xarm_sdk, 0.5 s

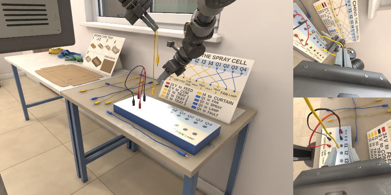R 594 -36 917, -11 64 -76, 99 17 0, 35. L 557 -17 1138, 62 -37 -69, 49 -50 71, 2. Base. Camera -83 -600 1208, 66 64 -40, 70 -71 1
right.set_servo_cartesian([593.5, -36.4, 917.2, 180.0, -40.2, 99.8])
right.set_gripper_position(273)
left.set_servo_cartesian([556.8, -17.2, 1138.3, 134.3, -7.1, 51.8])
left.set_gripper_position(18)
base.move(0.0, 0.0, 0.0)

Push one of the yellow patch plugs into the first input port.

right.set_servo_cartesian([593.5, -36.3, 917.2, 180.0, -40.2, 99.8])
left.set_servo_cartesian([556.7, -17.2, 1138.4, 134.3, -7.2, 51.8])
left.set_gripper_position(0)
